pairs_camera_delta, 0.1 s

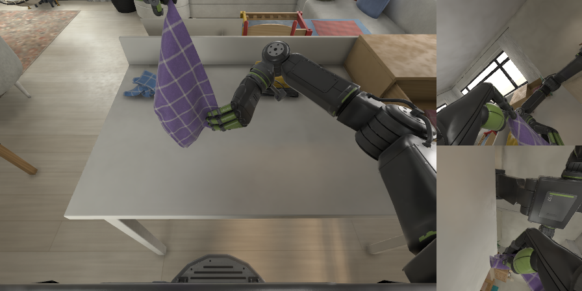R -8 -55 537, -85 34 40, 5 81 -58, 0, tips 15 40 125, 22 51 126, 4 49 126, -13 47 122, -27 49 109. L -79 -203 292, 60 36 71, -77 50 40, 0, tips 10 -53 117, 20 -36 119, 2 -59 127, -12 -47 121, -28 -49 110. Base. Head 0 54. Camera 1377, 0 -59 -81

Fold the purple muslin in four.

R: position x=-1 y=+3 z=-6 rotation rx=-0.1 ry=+3.0 rz=+3.6 thumb thumb_x=+7 thumb_y=+46 thumb_z=-29 index index_x=-4 index_y=-28 index_z=-15 middle middle_x=+1 middle_y=-14 middle_z=-8 ring ring_x=+0 ring_y=+0 ring_z=+0 little little_x=+0 little_y=+1 little_z=+0 | L: position x=-1 y=-6 z=+4 rotation rx=+0.0 ry=-0.2 rz=+0.1 thumb thumb_x=+10 thumb_y=-21 thumb_z=-13 index index_x=-2 index_y=+12 index_z=-8 middle middle_x=+2 middle_y=+16 middle_z=-8 ring ring_x=+0 ring_y=-1 ring_z=+0 little little_x=+0 little_y=-1 little_z=+0 | base forward=+0 left=+0 turn_left=+0.0
